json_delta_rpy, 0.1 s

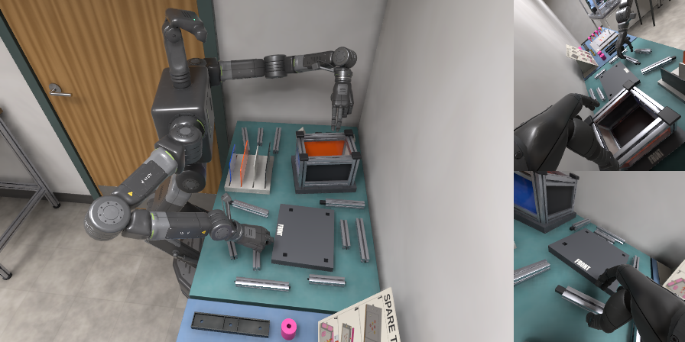R 210 -380 917, 1 26 -97, 100 -5 0, 52, tips 15 14 124, 24 80 125, 6 80 125, -10 40 66, -21 39 59. L 541 3 1134, 0 0 -100, 17 99 0, 96, tips 15 12 123, 23 -106 124, 6 -106 125, -10 -40 66, -21 -39 60. Base. Camera 209 -1032 1904, 2 71 -70, 100 -5 -3

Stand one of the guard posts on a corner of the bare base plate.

{"right": {"position": {"x": 0.5, "y": -0.3, "z": -10.3}, "grip": 0.44, "middle": {"middle_x": 0.0, "middle_y": -0.9, "middle_z": 0.0}}}
